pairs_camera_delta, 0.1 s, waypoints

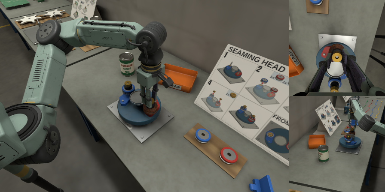R 23 12 612, 2 70 72, -70 52 -49, 29. Base. Camera 596, -2 -70 -72

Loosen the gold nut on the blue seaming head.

rotation rx=+0.0 ry=+0.2 rz=+0.3 grip=+11 | base forward=+0 left=+1 turn_left=+0.0
